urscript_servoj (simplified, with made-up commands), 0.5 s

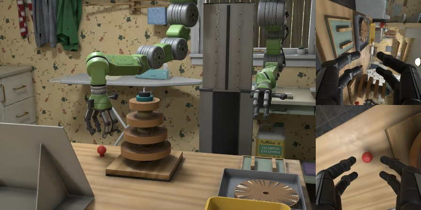R joints 23 27 44 26 139 120 50, 591 -411 958, -1 0 -100, 40 92 0, 48, tips 19 -32 147, 18 32 147, -18 32 147, -18 -32 146. L joints -8 -66 41 114 165 17 7, 433 162 1029, 96 -8 -28, 28 -2 96, 32, tips 18 24 146, 18 -24 146, -18 -24 147, -18 25 147. Torso joints 793. Base. Camera 1856 139 1391, -94 -25 -24, -25 97 -2
right: servoj([0.3964, 0.4732, 0.7721, 0.4468, 2.4227, 2.1030, 0.8708])
right: rq_move(157)
right: set_thumb([0.019, -0.032, 0.147])
right: set_index([0.018, 0.032, 0.147])
right: set_middle([-0.018, 0.032, 0.147])
right: set_ring([-0.018, -0.032, 0.146])
left: servoj([-0.1330, -1.1467, 0.7073, 1.9882, 2.8805, 0.3054, 0.1200])
left: rq_move(190)
left: set_thumb([0.018, 0.024, 0.146])
left: set_index([0.018, -0.024, 0.146])
left: set_middle([-0.018, -0.024, 0.147])
left: set_ring([-0.018, 0.025, 0.147])
set_torso([0.793])
set_base([0.000, 0.000, 0.0000])

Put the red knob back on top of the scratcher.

right: servoj([0.4019, 0.4716, 0.7139, 0.4633, 2.4687, 2.0212, 0.8587])
right: set_middle([-0.018, 0.033, 0.147])
left: servoj([-0.1307, -1.1476, 0.7092, 1.9867, 2.8911, 0.3037, 0.1098])
left: rq_move(191)
left: set_thumb([0.018, 0.023, 0.146])
set_base([0.000, 0.000, 0.0001])
